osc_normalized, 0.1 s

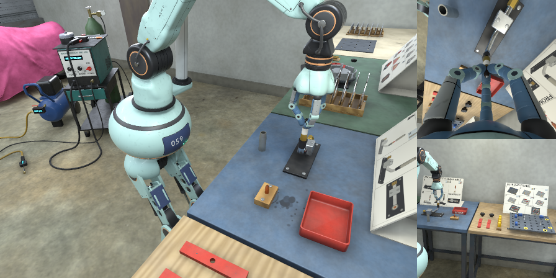R 521 57 162, 0 -1 -100, 99 11 0, 5, tips 0 -10 146, 9 6 146, -10 5 146. Base. Camera 701 -571 518, -54 64 -55, 78 62 -4

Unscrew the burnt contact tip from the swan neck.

[-0.001, -0.003, 0.001, 0.000, -0.002, 0.349, 1.00, 0.000, 0.000, 0.000, 0.000, 0.000, 0.000, 0.000, 0.000, 0.000, 0.000, 0.000, 0.000]
